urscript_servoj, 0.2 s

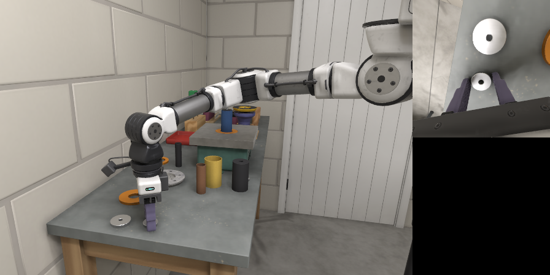R joints 14 85 -101 98 83 -80 33, 659 293 13, 0 -1 -100, 79 -62 1, 42. Torso joints 666. Base. Camera 205 700 377, 56 -78 -26, -81 -58 0
servoj([0.2466, 1.4771, -1.7703, 1.7168, 1.4431, -1.3976, 0.5845])
rq_move(159)
set_torso([0.666])
set_base([0.000, 0.000, 0.0000])

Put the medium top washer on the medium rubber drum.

rq_move(199)
